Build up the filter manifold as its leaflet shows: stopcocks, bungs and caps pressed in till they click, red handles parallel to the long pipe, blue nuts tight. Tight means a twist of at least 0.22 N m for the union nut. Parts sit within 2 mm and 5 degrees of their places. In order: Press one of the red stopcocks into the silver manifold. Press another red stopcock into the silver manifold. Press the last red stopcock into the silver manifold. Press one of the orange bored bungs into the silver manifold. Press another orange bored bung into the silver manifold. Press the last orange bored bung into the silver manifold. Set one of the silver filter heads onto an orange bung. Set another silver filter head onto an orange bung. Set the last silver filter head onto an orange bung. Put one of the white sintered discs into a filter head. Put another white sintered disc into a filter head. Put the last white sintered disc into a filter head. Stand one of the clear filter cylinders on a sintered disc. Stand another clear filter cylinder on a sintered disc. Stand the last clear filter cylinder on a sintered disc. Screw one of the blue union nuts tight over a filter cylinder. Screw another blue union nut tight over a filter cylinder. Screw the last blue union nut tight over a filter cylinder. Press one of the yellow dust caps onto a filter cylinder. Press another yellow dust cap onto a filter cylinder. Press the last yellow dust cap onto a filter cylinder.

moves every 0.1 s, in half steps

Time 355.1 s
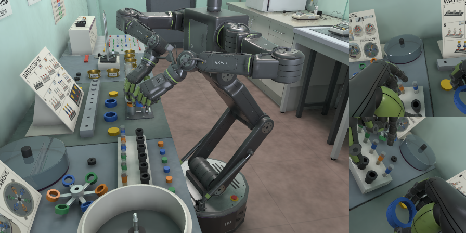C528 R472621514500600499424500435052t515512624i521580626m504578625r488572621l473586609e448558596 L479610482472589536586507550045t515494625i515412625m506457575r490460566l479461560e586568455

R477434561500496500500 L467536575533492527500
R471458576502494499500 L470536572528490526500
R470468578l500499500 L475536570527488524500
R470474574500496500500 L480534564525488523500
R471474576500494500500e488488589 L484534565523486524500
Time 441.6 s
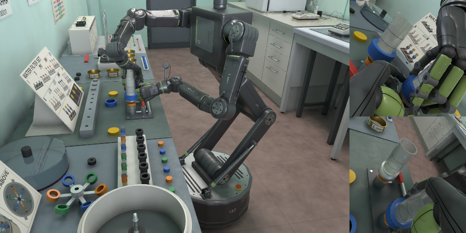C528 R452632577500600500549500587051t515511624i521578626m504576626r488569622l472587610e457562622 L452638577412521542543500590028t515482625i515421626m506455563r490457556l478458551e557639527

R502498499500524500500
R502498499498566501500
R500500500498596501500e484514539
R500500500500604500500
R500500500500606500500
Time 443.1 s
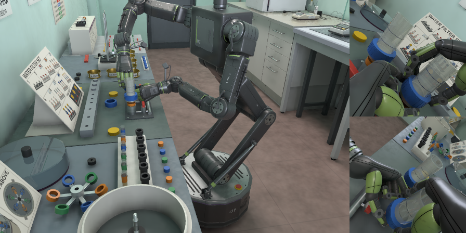C528 R451632577500600500520500402051t515511624i521578626m504576626r488569622l472588610e453550667 L452638577412521542543500590028t514481624i515421626m506455563r490457556l478458551e557638527

R504498499500526500500
R504500499500522500500e510452473
R504498499500522500500
R504498499500522500500
R501498497501522502500e517448458
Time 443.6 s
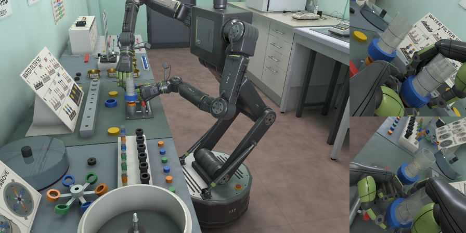C528 R451632577500600500496500400051t514511624i521578626m504576626r488569622l472588610e456537660 L452638577412521542543500590028t514481624i515421626m506455563r490457556l478458551e557638527

R502498499501522502500e514462466
R504498499500522500500
R506500498499528498500e493520515
R502500499500542500500t507534492
R499500503500552500500
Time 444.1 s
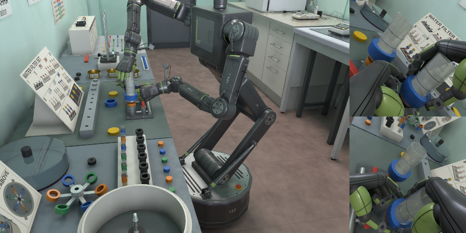C528 R451632577501600500467501406051t514511624i521578626m504576626r488569622l472588610e456538661 L452638577412521542543500590028t514481624i515421626m506455563r490457556l478458551e557638527

R499500503499554503500
R502500499501566502500e487542492
R502498499500586500500
R502498499500600500500e490520434
R502500499500606500500
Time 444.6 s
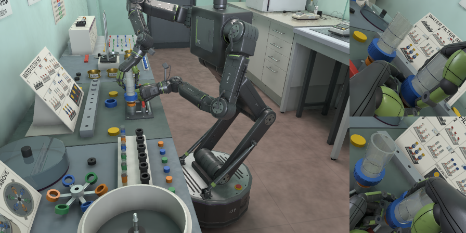C528 R451632577501600500411501455051t515511624i521578626m504576626r488569622l472588610e452548657 L452639577412521542543500590028t515481624i515421626m506455563r490457556l478458551e557638527

R502498499501606502500e499516405
R504498501501606502500
R504500501501606502500e509522410
R504500501502606499500e515514414
R504498501502608499500
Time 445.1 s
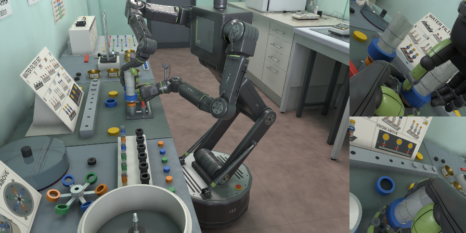C528 R451632578500600499414501551051t515511624i521578626m504576626r488569622l472588610e454553634 L451639577412521542543500590028t515481624i514421626m506455563r490457556l478458551e557638527

R504498501502608499500e513530440
R506500500502586499500
R504500501502544499500
R504498501
hold
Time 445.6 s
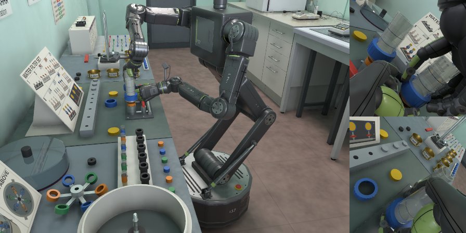C528 R451632578500600500449500586051t515512624i521578626m504576626r488569622l472588610e456558626 L451639577412521542543499590028t515481624i515421626m506455563r490457556l478458551e557638527

hold
Rt504519498i500489498m500492498
Rt500502500i500499500m500499500l500501500
Rt500498500i500502500m500502500r500502500l500502499
Rt500496500i500504500m500504500r500505500l500504499
Rt500492500i500508500m500510500r500514500l500508497
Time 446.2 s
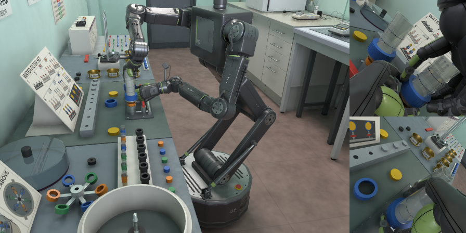C528 R452632578500600500449500586055t515510624i521581626m504579626r488570622l472589609e456558625 L452639577412521542543500590028t515481624i515421626m506455563r490457556l478458551e557638527

Ri500510500m500512499r500515500
Rt500497500i500505500m500507499r500513500l500502499
Rt500501500l500497501
Rt500502500i500498500m500499500l500495502
Rt500502500
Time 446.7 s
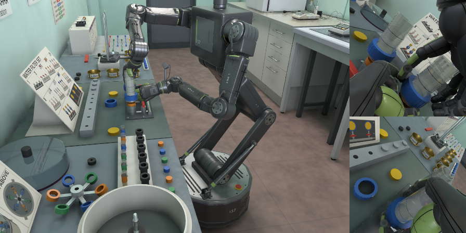C528 R452632578500600500449500586070t515504624i521589626m504589625r488588622l472593608e456558625 L451639577412521542543500590028t515481624i515421626m506455563r490457556l478458551e557639527

R500498500500480500500
R498498501500440500500m500499500
R498498501498410501500
R500498500498400501500e490464552
R500498500501400502500
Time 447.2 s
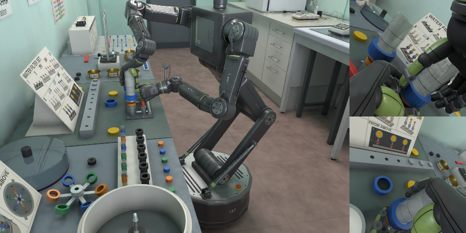C528 R451633577500600500414500551068t515505624i521588626m504588625r488588622l472590609e454552634 L452639577412521542543500590028t515481625i515421626m506455563r490457556l478458551e557638527

R500498500501402502500
R502498499500402500500e492482581
R502496499500398500500
R502496499500398500500e501488584
R500498500500400500500
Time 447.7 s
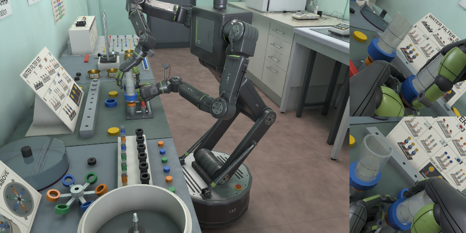C528 R451632577500600500410500457068t515505624i521588626m504588625r488588622l472590609e453547655 L452638577412521542543500590028t515481625i515421626m506455563r490457556l478458551e557639527

R501498497500404500500e509480563
R501498497500410500500
R503498497499418498500
R501496497499444498500e517442471
R499496498498468501500
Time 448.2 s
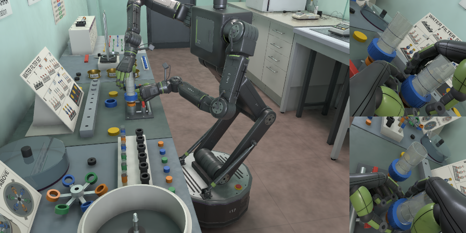C528 R451633577501600501472501404068t515505624i521588626m504588625r488588622l472590609e456537660 L452639577412521542543500590028t515481624i515421626m506455563r490457556l478458551e557638527

R501498497500478500500e512468468
R499498498501482502500e504492486
R500496500501480502500
R503498501500480500500
R504500501500480500500
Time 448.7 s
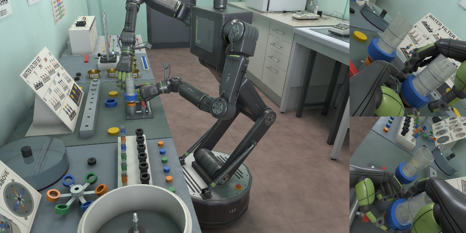C528 R451632576500600500494500400068t515505624i521588626m504588625r488588622l472590609e456537660 L451638577412521542543500590028t515481625i515421626m506455563r490457556l478458551e557638527

R503498501500478500500
R504498501500478500500e486564532
R503500501500472500500
R503500501502452499500
R504500501500434500500
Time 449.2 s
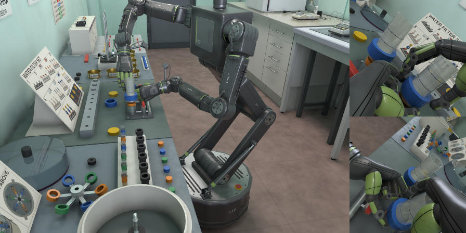C528 R451632577500600501524500403068t515505624i521588626m504588625r488588622l472590609e453554668 L451639577412521542543500590028t515481625i515421626m506455563r490457556l478458551e557638527

R504500499500420500500
R504498499501408502500t500501500
R506498498501400502500e491534425
R506500500500398500500
R506498500503398501500e500508403
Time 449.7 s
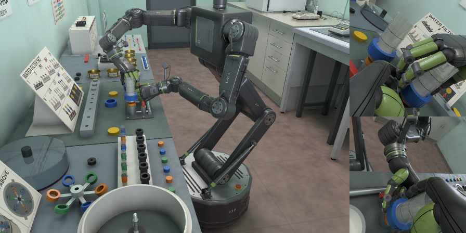C528 R451632577501600499590499456067t515506624i521588626m504588625r487587622l472590609e450568654 L452639577412521542543500590028t515481625i515421626m506455563r490457556l478458551e557638527

R506500500503398501500
R504496501503400501500e513498402
R503498501503398503500
R501498502501398504500
R501498502501398504500e520488434
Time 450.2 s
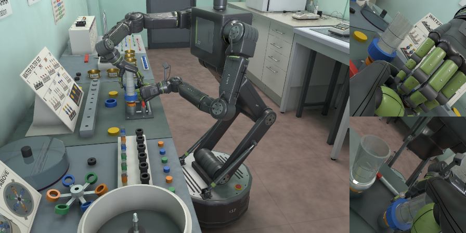C528 R452632577502600499588499548067t515506624i521588626m504588625r488588622l472590609e454568631 L452638577412521542543500590028t515481624i515421626m506455563r490457556l478458551e557639527

R501498502501420504500
R500498500501462504500
hold
hold
R501498502
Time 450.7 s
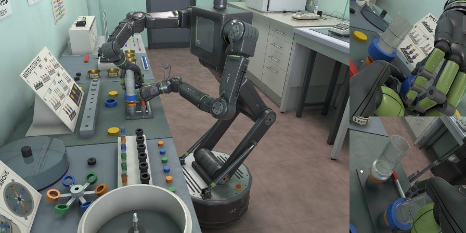C528 R452632577501600500565500576067t515506624i521588626m504588625r488588622l472590609e455566625 L452638577412521542543500590028t515481625i515421626m506455563r490457556l478458551e557639527

R501496502501500502500i500496500m500495500r500495500l500495500
hold
R503496501i500496500m500495500l500495500
R503496501i500496500m500495500r500495500l500495500
Ri500496500m500495500r500495500l500494500
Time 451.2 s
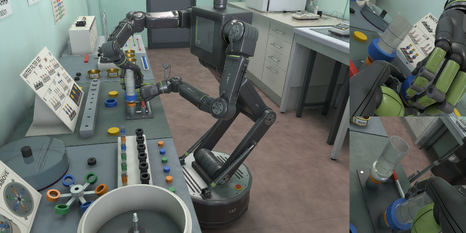C528 R452632577501600500565500576060t515506624i521582626m504581625r488581622l472582609e455566625 L452638577412521542543500590028t515481625i515421626m506455563r490457556l478458551e557639527

Ri500495500m500495500r500495500l500495500
Ri500495500m500495500r500495500l500495500
Ri500495500m501500500r500495500l500495500
R502498499501522502500t501514499i500494499m500498499l500497500
R502498499501562502500t502532495i499486497m500493498e489504525
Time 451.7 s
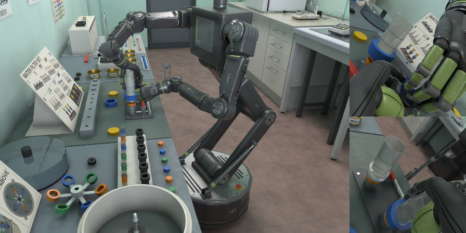C528 R452632577500600500574500567054t514509624i522579626m504578625r488574622l472575609e455567626 L452638577412521542543500590028t515481625i515421626m506455563r490457556l478458551e557639527

R502500499498590501500t504548487i499477494m500487496
R500498500498598501500t506550484i498472493m501485496 Lt504483497
R502498499497598499500t507551482i498469491m501481495r500497500l500498500e481502574
R502498499497598499500t508550482i498468491r500496500l500496500
R502498499500600500500
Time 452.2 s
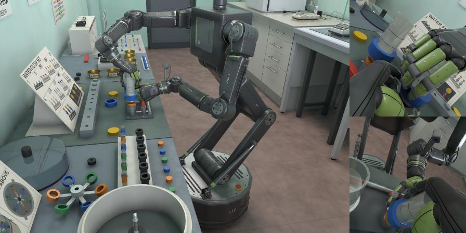C528 R452632577500600500598500481050t512513624i523578625m503578625r488571622l472573609e451567644 L452639577412521542543500590028t515481625i515421626m506455563r490457556l478458551e557639526

R499498498500600500500t509550482m501480495e495492590
R499500498498598501500
R499500498498598501500e506476578
R500500500497592499500
R500498500498584501500t510551481m501481494
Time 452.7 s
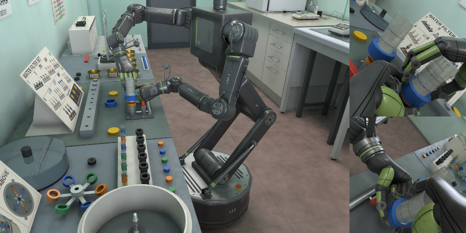C528 R451632577500600500546500411050t513513624i524578625m503577626r488570622l472571609e451562666 L452639577412521542543500590028t515481624i515421626m506455563r490457556l478458551e557639526

R499498498498576501500e510442522
R499498498498564501500
R501498497500550500500
R504498499500544500500
R502498499500542500500e507460485
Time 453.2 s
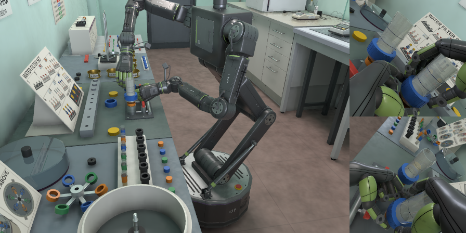C528 R451632577500600501499501400050t515513624i524578625m504577625r488570622l472571609e454545666 L451639577412521542543500590028t515481624i515421626m506455563r490457556l478458551e557639527

R502498499499542498500e499502504
R502500499499550498500e492542520
R500500500500560500500e489568523
R498500501499566503500e489570512
R498498501499578503500t510551481i496468491
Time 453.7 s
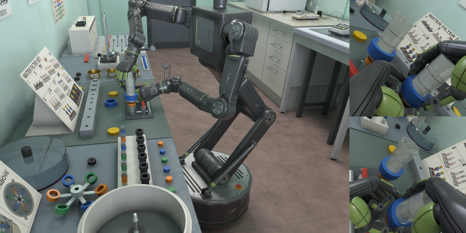C528 R451632577500600500446500416050t514513624i524578625m504577625r488570622l472571609e453555670 L451639577412521542543500590028t514481624i515421626m506455563r490457556l478458551e557639527

R500498500500588500500
R502498499498566501500
R499498498499528503500
R500498500
hold
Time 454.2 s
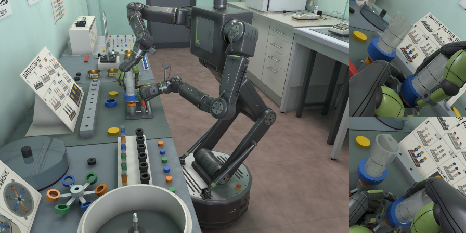C528 R451632577500600499419500441050t516512624i523579626m503577625r488570622l472571609e451560663 L452638577412521542543500590028t514481624i515421626m506455563r490457556l478458551e557639527

Rt506545486i497472493m501484496
Rt503520497i498488498m501493498
Rt500499500i500501500m500501500r500501500l500501500
Rt500497500i501503500m500503500r500503500l500503500
Rt501496500i501505500m500505500r500505500l500505500
Rt500489499i500513500m500513500r500515500l500517500
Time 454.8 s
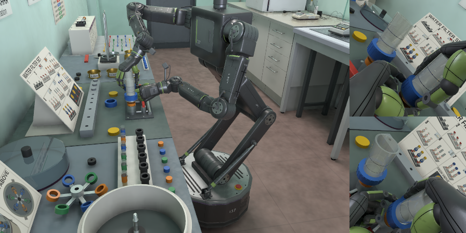C528 R451632577500600500419500441059t516508624i523583626m503581625r488574622l472576609e451560663 L451638577412521542543500590028t515481624i515421626m506455563r490457556l478458551e557639527

Rt500492500i499509500m501509500r500515500l501514500
Rt499497500i498503500m501505500
Rt499503501l500503499
Rt499504500i499497500m500499500
hold
Rt500502500
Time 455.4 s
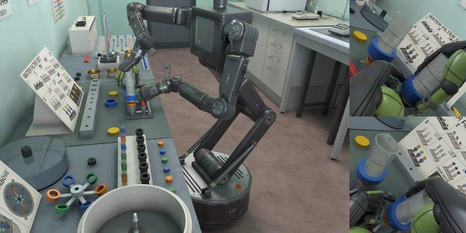C528 R451632577500600500419499441069t515504625i521588626m504588626r488588622l472590609e451560663 L451638577412521542543500590028t515481625i515421626m506455563r490457556l478458551e557639527

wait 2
R502498499500498500500
R502500499502470499500
R502500499502434499500e508484542
R503498501500422500500
R504498501500424500500e508468518
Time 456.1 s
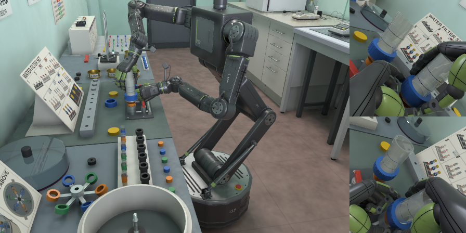C528 R451632577500600501447501415067t515506625i521588626m504588626r488588622l472590609e452557669 L452639577412521542543500590028t515481625i515421626m506455563r490457556l478458551e557639527

R504498499500430500500e507456502
R501498497500442500500
R501498497500450500500
R502498499498452501500e496528508
R502498499498464501500
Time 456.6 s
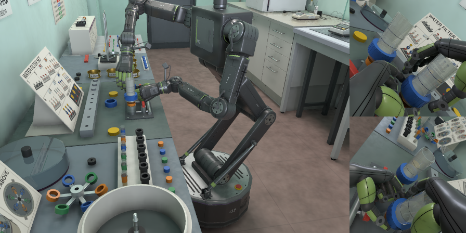C528 R451632576500600501495501400067t515506625i521588626m504588626r488588622l472590609e453553670 L452639577412521542543500590028t515481625i515421626m506455563r490457556l478458551e557638527

hold
hold
hold
hold
Rt500499500i500499500m500498500r500498500l500498501
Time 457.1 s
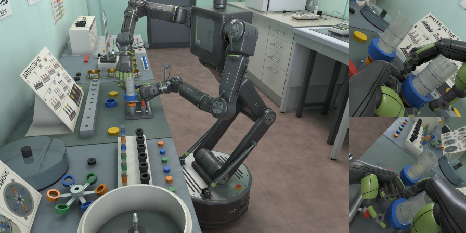C528 R451632576500600500507500400067t515506625i521588626m504588626r488588622l472590609e453555671 L451639577412521542543500590028t515481625i515421626m506455563r490457556l478458551e557638527

Ri500496500m500495500r500496500l500493501
R503500501r500496500l500494500
Ri500496500m500495500r500495500
Ri500496500m500495500r500495500l500497499
Ri500496500m500495500r500495500l500495500
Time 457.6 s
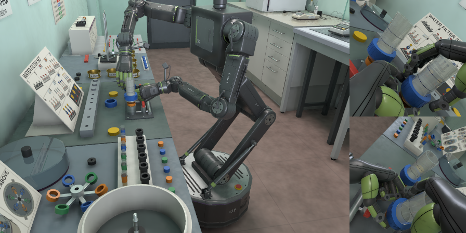C528 R451632577500600500507500400062t515505625i521583626m504581626r488582622l472583609e453555671 L451639577412521542543500590028t515481625i515421626m506455563r490457556l478458551e557638527

Ri500495500m500495500r500495500l500494500
Ri500495500m500494500r500495500l500494500
Rt500501500i500499500m500499500r500495500l500497500
Rt500516499i500493499m500496498
Rt502535495i500484497m500492497
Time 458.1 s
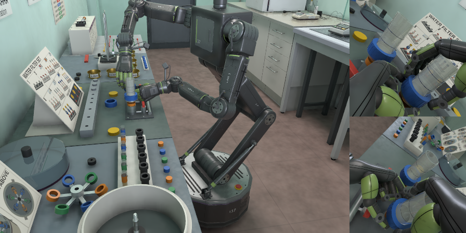C528 R451632576500600499507499400054t515510624i521579625m504578625r488574622l472576609e453555671 L451639577412521542543500590028t515481625i515421626m506455563r490457556l478458551e557638527

Rt504549486i499474493m501486495
Rt504548486i499473493m501485496
Rt505550483i499468491m501480495r500495500l500495500
Rm501479495
Rt506550482
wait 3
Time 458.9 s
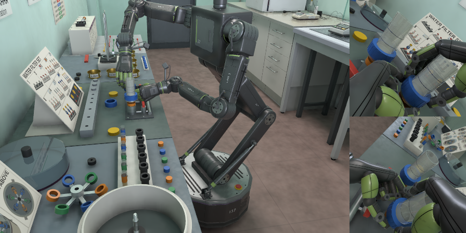C528 R451632577500600500507500400051t514512625i522578625m504577626r488569622l472571609e453555671 L451639577412521542543500590028t515481625i515421626m506455563r490457556l478458551e557638527

R504500499500516500500
R503500501502536499500e502490499
R503500501502548499500e500514506
R503500501500558500500e498540511
R501500502500570500500t511549482m500478493e495552504
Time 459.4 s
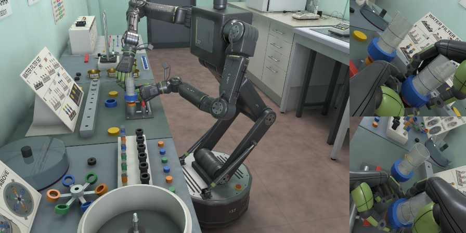C528 R451632577500600500479500402050t510513624i523578625m505578626r488569622l472571609e453557672 L452639577412521542543500590028t515481624i515421626m506455563r490457556l478458551e557639527

R499500503500580500500t514550482i497468491
R501500502500588500500
R503500501501582502500
R503500501501550502500
hold
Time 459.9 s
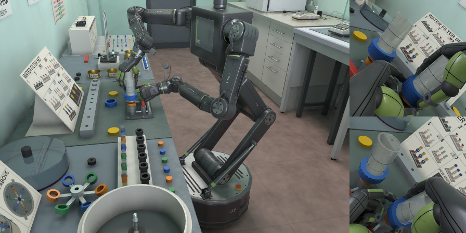C528 R451632577499600500420499440051t513512624i521578626m504577626r488569622l472571609e451566665 L452639577412521543544500590027t514481624i515421626m506455563r490457556l478458551e558638526

hold
Rt511549483i499469491m501481494
R502498499t505525496i499485498m500490498
Rt499500500i500501500m500500501
Rt499498500i500502500m500502500r500503500l500503500
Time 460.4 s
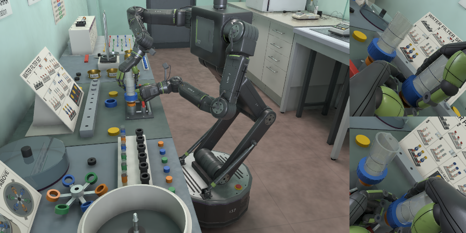C528 R451632577500600500419500441053t514511625i521579626m503578627r488569622l472571609e451565665 L452639577412521543544500590028t514481624i515421626m506455563r490457556l478458551e558638526

Rt500496500i500504500m500504500r500505500l500505500
Rt501490499i500511500m500511499r500514500l500516500
Rt502491499i500513500m500512499r500515500l501514500
Rt502496500i500506500m501506499r500514499l501510500
Rt501502500i500498499r500507499
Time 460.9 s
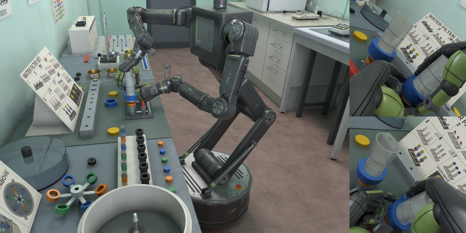C528 R451632577500600500419500441074t514501624i521592626m503589626r488584622l472587609e451566664 L452639577412521542543500590028t514481624i515421626m506455563r490457556l478458551e558638527

Rt501504501
Ri500498500m500499500l500502500
Rt500502500
hold
hold
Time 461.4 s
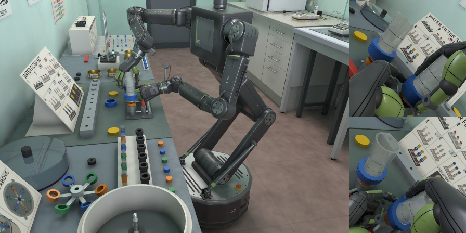C528 R451632577500600500419500441068t515505625i521588626m504588626r488588621l473589609e451566664 L452639577412521542543500590028t514481624i515421626m506455563r490457556l478458551e558638527

hold
R502500499500480500500
R502502499500446500500
R503500501500446500500e507488533
R503500501
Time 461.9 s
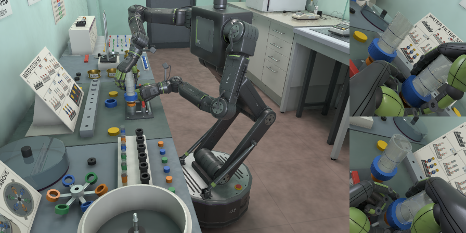C528 R451633577500600500438500421068t515505624i521588626m504588626r488588621l473589609e452564670 L452639577412521542543500590028t514481624i514421626m506455563r490457556l478458551e558638527

R502500499500494500500
hold
Rt500502500m500499500r500498500
Rt500506500i500496500m500495500r500495500l500497500
R504500501r500495500l500497500
Rt500501500i500496500m500495500r500495500l499498499
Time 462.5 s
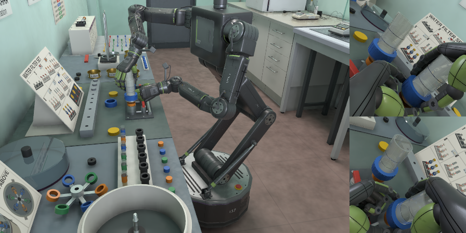C528 R451632577500600500440500420061t515509624i521585626m504585626r488584621l474584611e452564670 L452639577412521542543500590028t514481624i514421626m506455563r490457556l478458551e558639527

Rt500499500i500496500m500495500r500495500
Ri500496500m500495500r500495500
Ri500495500m500495500r500495500l500497499
Ri500495500m500495500r500495500l500494500
Ri501500500m500495500r500495500l500494500
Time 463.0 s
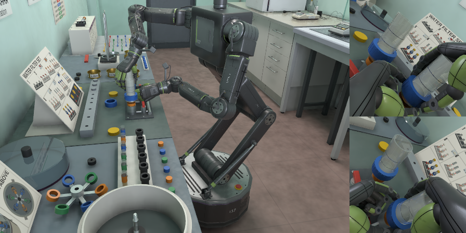C528 R451632577500600500440500420057t515508624i521580626m504578626r488577621l473581609e452564670 L452639577412521542543500590028t514481624i514421626m506455563r490457556l478458551e558639527

Rt501514499i500495499m500497499r500497500l500495500
Rt502534494i500484497m500493497
Rt504550485i499474494m500487496
Rt505551483i499473494m500485496
Rt505552481i499470492m501482495r500497500l500496500
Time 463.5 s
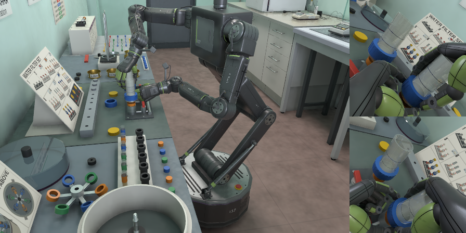C528 R451633577500600500440500420051t515513624i522580625m503578625r488574621l472576609e452564670 L452639577412521542543500590028t514481624i514421626m506455563r490457556l478458551e558639527

Rt505551481i499469492
hold
hold
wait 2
R502500499500522500500
R502500499500554500500
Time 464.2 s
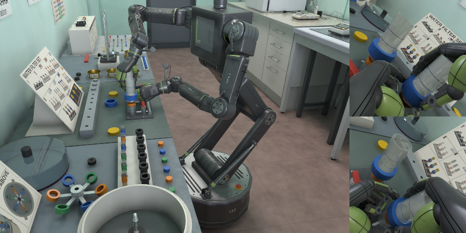C528 R451633577501600500435501424051t514513624i523579625m504578625r488571621l472573609e452564669 L452639577412521542543500590028t514481624i514421626m506455563r490457556l478458551e558639527

R500500500499552503500
R500500500499526503500t511550481m501481495
hold
Rt515550481m500480494
Rt515549483m500481495 Lt506484497i502518497
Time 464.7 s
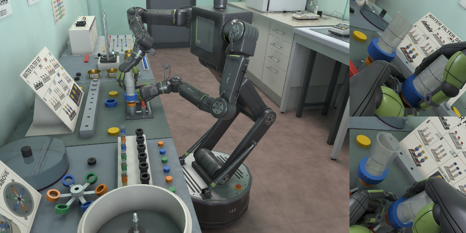C528 R451633577500600500420500441050t508514624i524579625m505578626r488571621l472573609e451566665 L452639577412521543543500590028t514481624i515421626m506455563r490457556l478458551e557638527

Rt507525496i497486498m500491498 Lt503492499i501509499
Rt499500500i500501500m501500500 Lt500501500i500499500
Rt499498500i500502500m500503500r500503500l500503500 Lt500503500i500498500
Rt500496499i501504500m500505500r500505500l500505500 Lt500505500i500496500
Rt503489499i500511500m500511500r500515500l500515500 Lt502508500i501495500m500501503r500502502l500501502
